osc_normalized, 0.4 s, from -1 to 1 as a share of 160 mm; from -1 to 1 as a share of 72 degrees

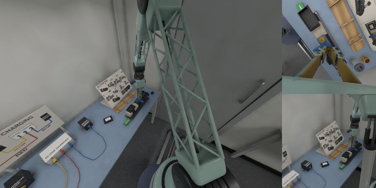R 755 29 143, 0 0 -100, 100 7 0, 24. Base. Head -14 44. Camera 60 189 857, 70 -18 -69, -25 -97 0

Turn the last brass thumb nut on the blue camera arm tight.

[-0.001, 0.000, 0.005, -0.003, 0.001, -0.489, 0.83, 0.000, 0.000, 0.000, 0.000, 0.000]
